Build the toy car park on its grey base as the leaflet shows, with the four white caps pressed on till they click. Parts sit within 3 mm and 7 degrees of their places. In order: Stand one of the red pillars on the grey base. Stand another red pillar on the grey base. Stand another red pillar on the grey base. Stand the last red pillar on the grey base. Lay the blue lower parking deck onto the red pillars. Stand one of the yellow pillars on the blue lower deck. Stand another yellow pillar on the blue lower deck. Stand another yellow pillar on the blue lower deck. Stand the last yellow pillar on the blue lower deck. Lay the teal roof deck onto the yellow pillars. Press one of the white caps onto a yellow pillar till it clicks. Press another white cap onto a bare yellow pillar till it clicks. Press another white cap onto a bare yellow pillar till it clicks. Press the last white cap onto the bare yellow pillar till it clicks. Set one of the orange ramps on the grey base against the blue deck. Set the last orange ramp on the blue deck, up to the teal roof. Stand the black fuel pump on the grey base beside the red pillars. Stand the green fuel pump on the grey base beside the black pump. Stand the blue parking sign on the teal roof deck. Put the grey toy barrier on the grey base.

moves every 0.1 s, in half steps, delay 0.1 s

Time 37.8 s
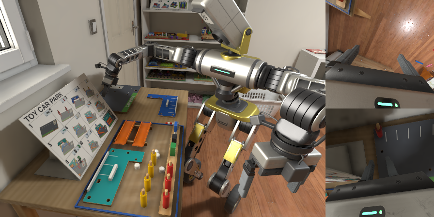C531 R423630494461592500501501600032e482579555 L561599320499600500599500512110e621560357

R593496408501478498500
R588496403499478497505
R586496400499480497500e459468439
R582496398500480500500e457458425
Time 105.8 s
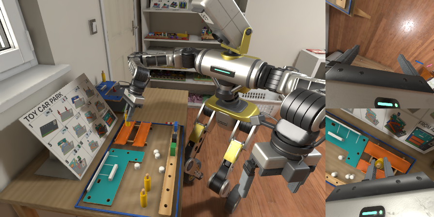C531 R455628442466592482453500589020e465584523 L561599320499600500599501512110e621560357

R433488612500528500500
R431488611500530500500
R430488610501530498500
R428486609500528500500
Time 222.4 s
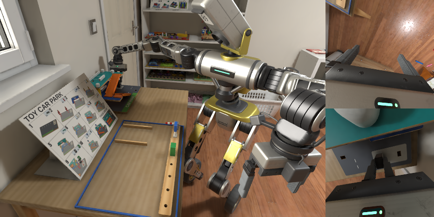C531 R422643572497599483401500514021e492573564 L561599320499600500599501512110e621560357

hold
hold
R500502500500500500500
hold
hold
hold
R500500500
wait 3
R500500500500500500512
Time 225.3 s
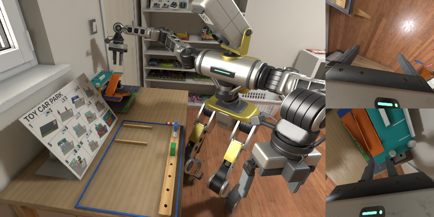C531 R430604546491598482410499543033e506561570 L561599320500600500599500512110e621560357

R547524378495530502500e513500506
R552526378496532500515
R554526377495532502500
R558526379496532503500
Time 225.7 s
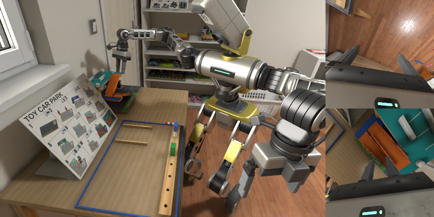C531 R440609520485597483422499563048e507560571 L561599320500600500599500512110e621560357

R562526384497532501500
R564526385496532500500e450514475
R566526385495532502500e433530464
R567524388496532503500e414550448
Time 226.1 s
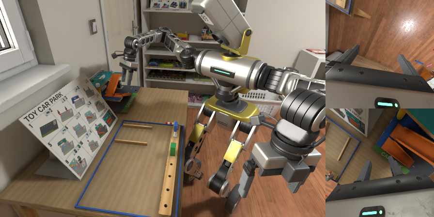C531 R452615495480597485439499579048e496562565 L561599320499600500599501512110e621560357

R567524393496532503500
R564524398497532501500
R566524399497532501500e401604377
R569524398497532501500e416592351
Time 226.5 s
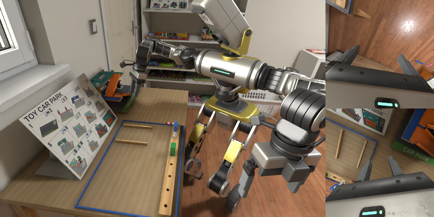C531 R466620472475596489458500591048e475581546 L561599320499600500599501512110e621560357

R573524393498530504500e434570333
R576524393498532504500e453536325
R577524391498532504500e474504324
R576524393499532502500e494476327
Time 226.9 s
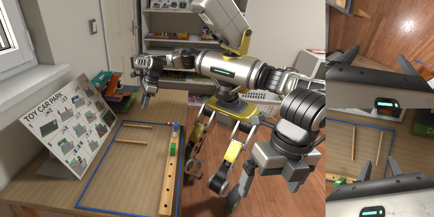C531 R481625449470595494480500598048e463589509 L561599320500600500599500512110e621560357

R578526393499532502500e510458337
R579526394499530502500e528448344
R579526396499526502500e546440353
R576524397499522502500e561442368
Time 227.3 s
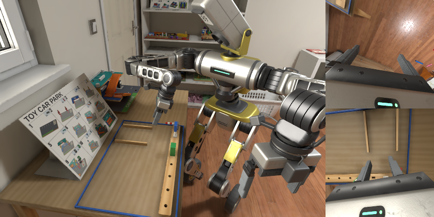C531 R498631423466594502505499600048e468579475 L561599320499600500599501512110e621560357

R569522407497516501500e566470390
R560520420498508499500
R545516442499504497500
R531508460
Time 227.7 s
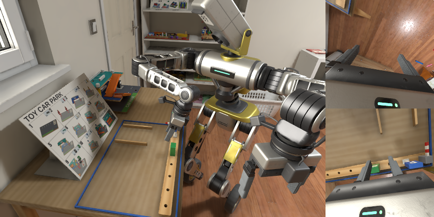C531 R510635406466594505513500599048e480576456 L561599320499600500599501512110e621560357

R518506478
hold
hold
hold
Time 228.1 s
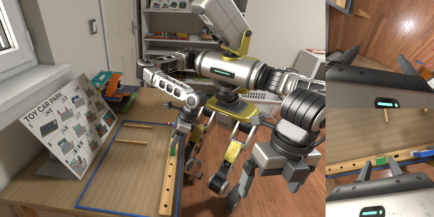C531 R512636403466594505513500599048e482576454 L561599320499600500599501512110e621560357

R500510500
R500520500
R500530500
R500532500
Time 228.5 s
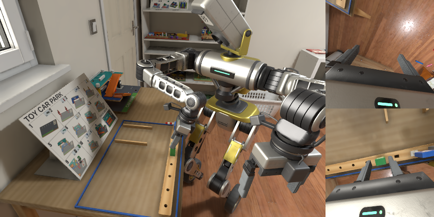C531 R512638403466594504513500599048e482578454 L561599320499600500599501512110e621560357

R500530500500502500500
R500522500
R500512500
hold
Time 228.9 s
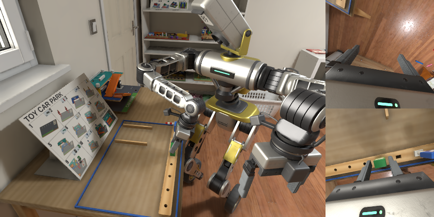C531 R512644403466594505514500599048e482581453 L561599320499600500599501512110e621560357

hold
R500498500500500500460
R500498500500500500460
R500500500500500500467
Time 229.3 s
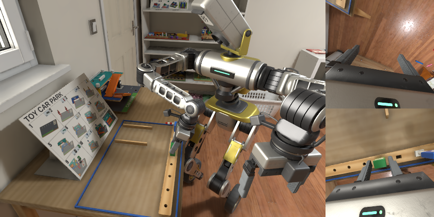C531 R512644403466594505514500599031e482581453 L561599320499600500599501512110e621560357

hold
hold
hold
R500484500
R497468501
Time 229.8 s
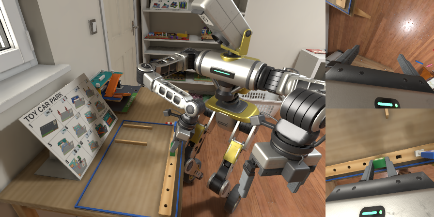C531 R512643403466594505514500599031e482580453 L561599320499600500599501512110e621560357

R490462511
R480466526
R464466545
R449462562
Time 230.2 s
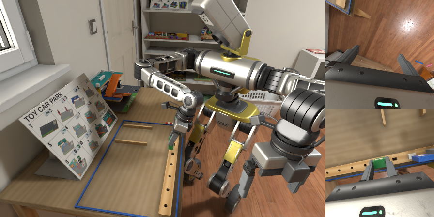C531 R508635409466594504514500599031e478576459 L561599320499600500599501512110e621560357

R435462582500500500500
R426462595
R421462599
R420462599500500500500e456478634
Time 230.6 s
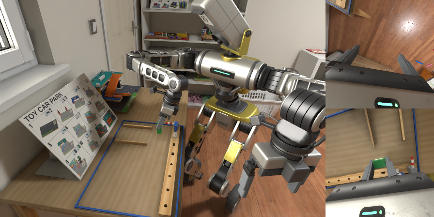C531 R491626431467594503514501599031e466572481 L561599320499600500599501512110e621560357

R419462600e471480640
R421462601e484488644
R421464601499500502500e499498649
R420460599
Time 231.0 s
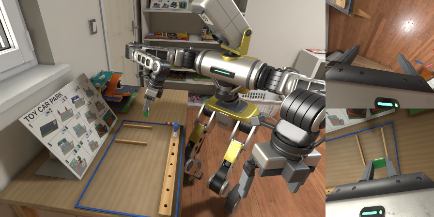C531 R477619450466594503513502599031e463569513 L561599320499600500599501512110e621560357

R419462600
R421464601
R421464601500502500500
R422464602
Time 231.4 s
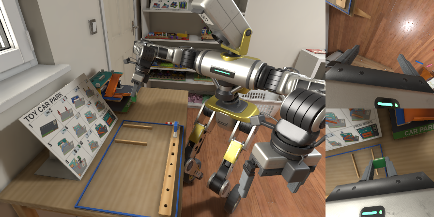C531 R461611471466594502514503599031e472573541 L561599320499600500599501512110e621560357

R423466605499500502500
R423468605
R425470606
R426472608500500500500e548524546
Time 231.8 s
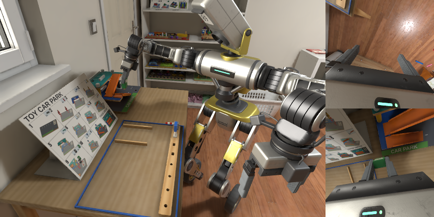C531 R445604494466594501514504599031e484578558 L561599320499600500599501512110e621560357

R428474609e541526538
R430478610499500502500e535520529
R431480611e526516520
R433482612
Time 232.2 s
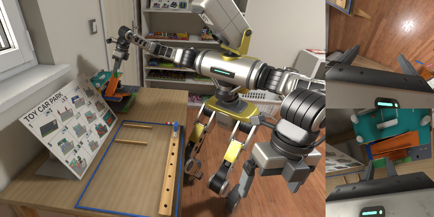C531 R431599518466594500514505599031e492583564 L561599320499600500599501512110e621560357

R436486615
R439490617499500502500
R444494617
R448498613
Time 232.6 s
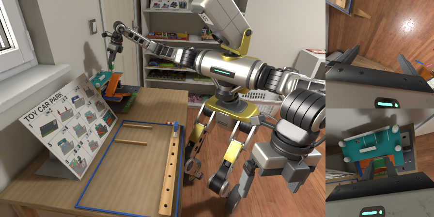C531 R419597544466594499514506599031e495583566 L561599320499600500599501512110e621560357

R453506599e490498493
R459516587
R464534572
R469550563500500500500
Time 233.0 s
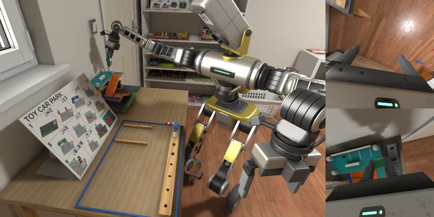C531 R410602565466594499514506599031e494582565 L561599320499600500599501512110e621560357

R474568552
R479584543
R484602532e513522504
R488612523499500502500
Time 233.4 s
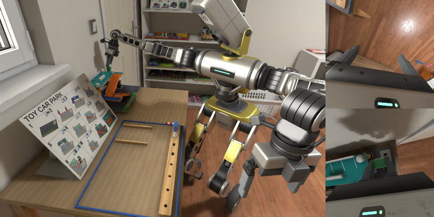C531 R406622574466594499514507599031e495584566 L561599320499600500599501512110e621560357

R494604513
R498586508
R499562502
R498542499
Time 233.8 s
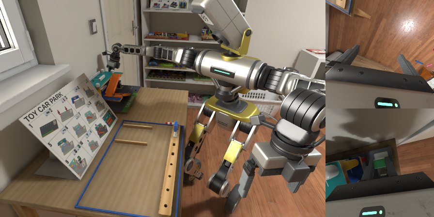C531 R406639576466594498514507599031e496587566 L561599320499600500599501512110e621560357

R500520500
hold
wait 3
R498502499
R499508497
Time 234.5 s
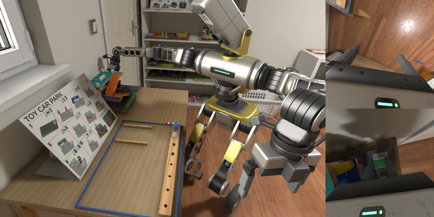C531 R406640576466594498514507599031e496587566 L561599320499600500599501512110e621560357

R499510497
R501510498
R500510500
R500512500
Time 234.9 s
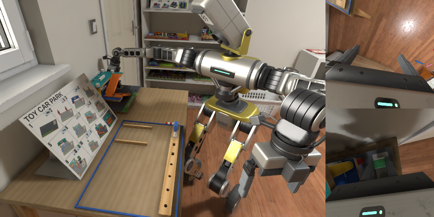C531 R405642575466594498514507599031e496587566 L561599320499600500599501512110e621560357

R500512500
R500512500
R500508500
R500506500
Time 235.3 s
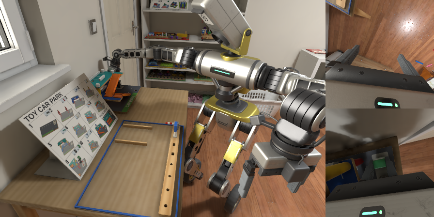C531 R405644575465594498514507599031e496587566 L561599320499600500599501512110e621560357

hold
hold
R500502500
hold
hold
hold
R500500500
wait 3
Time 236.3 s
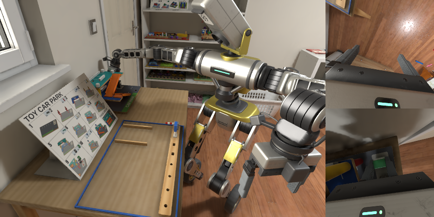C531 R405644575466594498514507599031e496587566 L561599320499600500599501512110e621560357

R500500500500500500512
hold
R500498500
R500486500
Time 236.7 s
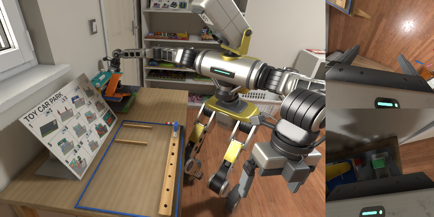C531 R405644575466594498514507599043e496587566 L561599320499600500599501512110e621560357

R501468498
R501442498
R502422496
R504404488e500490500
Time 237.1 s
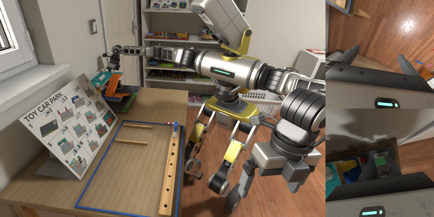C531 R406630575466594498514507599043e496585567 L561599320499600500599501512110e621560357

R507392481e496488498
R513396473502500501500e496486500
R520410465e496490500
R525430454
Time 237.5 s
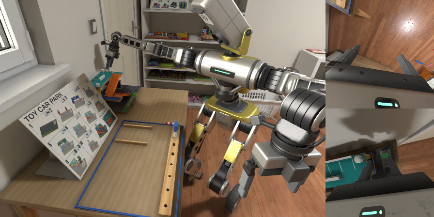C531 R408611569465594499514506599043e496583567 L561599320499600500599501512110e621560357

R528446444
R533466434
R537484425501500498500
R546502411e514514507
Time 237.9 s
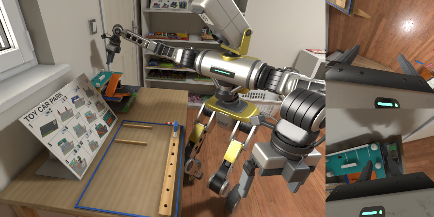C531 R416603553465594500514505599043e498583568 L561599320499600500599501512110e621560357

R553512399500500500500
R555516389500500500500
R560518385501500498509
R561518383e489498495
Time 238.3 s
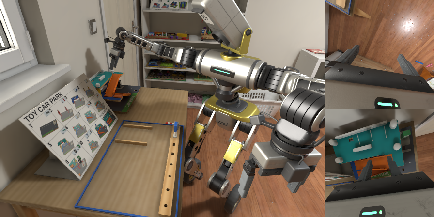C531 R426606533465594501514504599051e500584569 L561599320500600500599500512110e621559357

R561518383500498500500e478496487
R561518383e468494479
R562518384501500498500
R566518385501500498500
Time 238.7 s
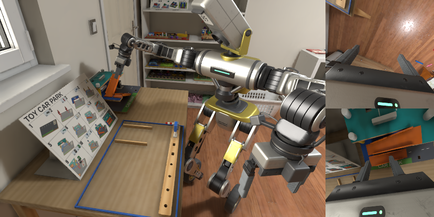C531 R440610505465594502514503599052e493582565 L561599320499600500599501512110e621560357

R569518389
R570518390
R574518392500500500500
R579518396
